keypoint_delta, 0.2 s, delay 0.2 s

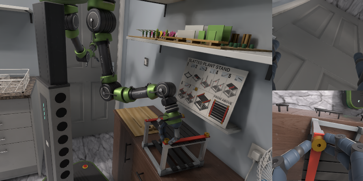R 185 459 688, -5 100 6, -59 -8 80, 21, tips 0 -19 145, 12 19 146, -12 19 146. L -469 360 1946, 1 88 48, -74 33 -59, 126, tips 0 75 145, 12 -74 147, -12 -74 147. Base. Camera 1471, 3 32 95, 100 -8 0

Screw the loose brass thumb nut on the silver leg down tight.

R490500497488499517545502494t500510496i500492498m500492498 L500500500 B500500500
